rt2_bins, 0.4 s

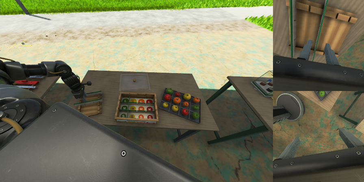R 460 -370 549, 0 0 -100, 91 -42 0, 110. L 300 585 106, 0 0 -100, -77 -64 0, 36. Base. Head 26 52. Camera 117 33 720, 55 27 -79, 44 -90 0

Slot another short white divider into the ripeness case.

0 128 128 128 128 128 128 0 128 129 88 129 127 130 208 128 128 128 128 128
